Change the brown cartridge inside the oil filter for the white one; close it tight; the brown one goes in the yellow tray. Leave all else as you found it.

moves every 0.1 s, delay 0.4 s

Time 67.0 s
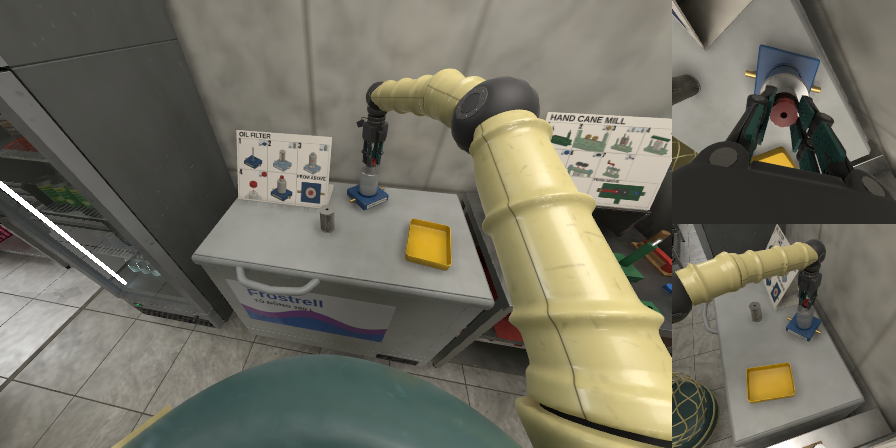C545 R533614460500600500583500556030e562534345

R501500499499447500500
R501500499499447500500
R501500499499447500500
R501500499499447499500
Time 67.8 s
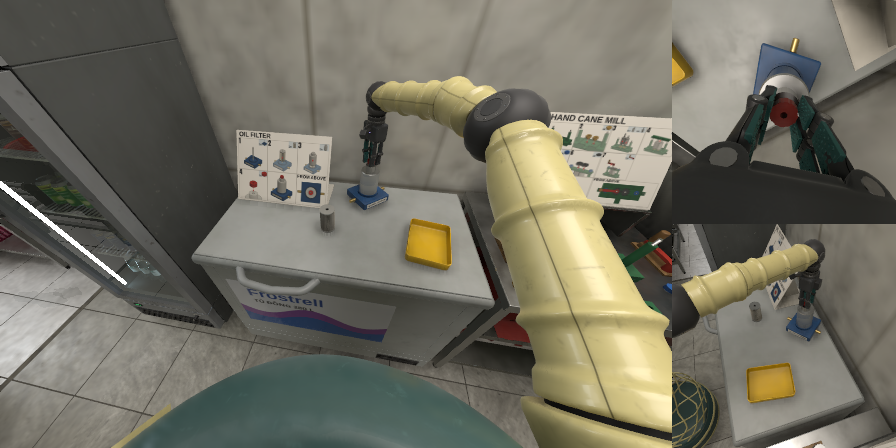C545 R533614459500600501439499579030e569538345

R501500500499475499500
R501500500499489499500
R501500500499497499500
hold
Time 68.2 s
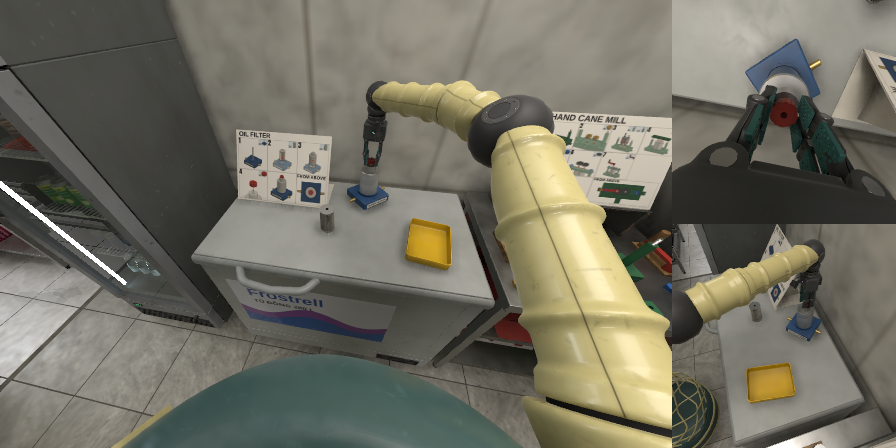C545 R533613459500600501402500517030e572540346

hold
R501500499500514499517
R501500499500529499500
R501500500499541499500e495499500
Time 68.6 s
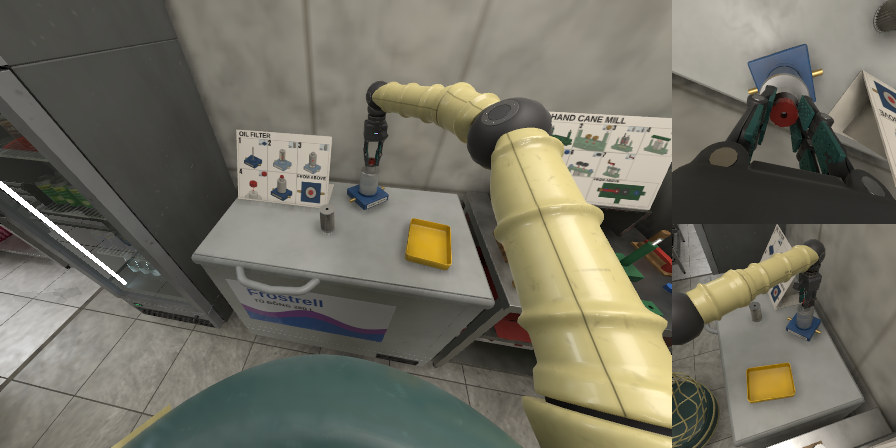C545 R534613460500600501400500501030e572541346

R499499500500549499500
R499500500500552499500
R499500499500552499500
R499498500501552500500
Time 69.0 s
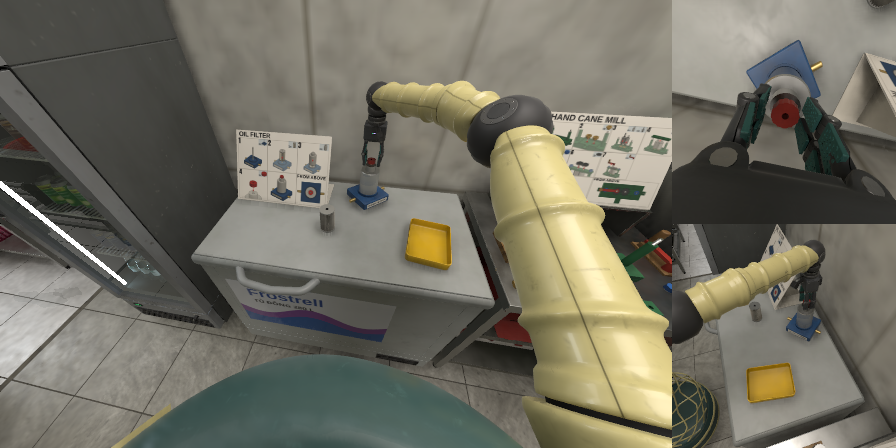C545 R534614459500600500404500529048e572540346

R500499500501552500500
R500500499500552500500e494497500
R499500500500552499500
R500499500500552499500
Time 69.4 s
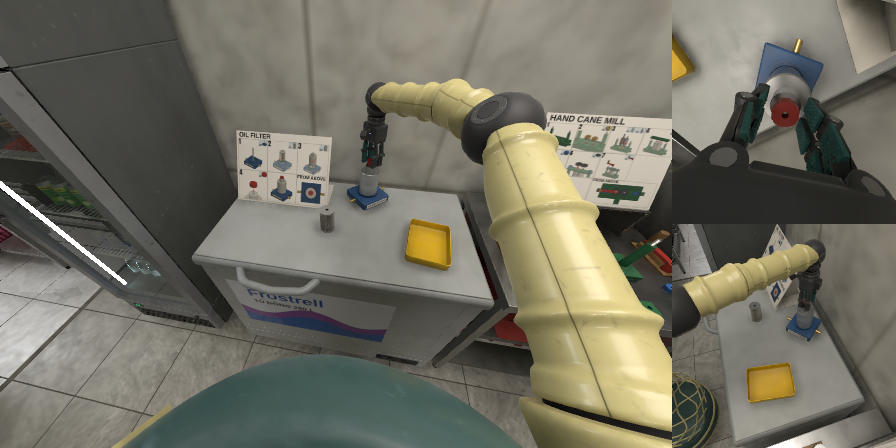C545 R534614459501600500453501588047e568539346

R500499500500552500500
R500499499500552500500e495496499
R500500500500552499500
R500500500500552499500
